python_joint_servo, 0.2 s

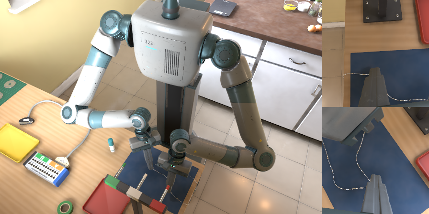R joints 46 16 -80 126 -146 97 51, 419 67 58, 27 26 -93, 70 -71 0, 0. L joints 31 38 -55 133 29 -104 -114, 484 182 58, 37 0 -93, 0 -100 0, 0. Torso joints 780. Camera 875 309 1091, -59 -25 -77, -39 92 0
right.servo_j([0.796, 0.273, -1.396, 2.198, -2.553, 1.690, 0.882])
right.gripper.move(0.000)
left.servo_j([0.536, 0.658, -0.958, 2.320, 0.511, -1.812, -1.985])
left.gripper.move(0.000)
torso.move(0.780)

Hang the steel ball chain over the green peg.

right.servo_j([0.908, 0.281, -1.302, 2.236, -2.380, 1.729, 0.815])
left.servo_j([0.704, 0.651, -0.973, 2.380, 0.679, -1.888, -1.971])
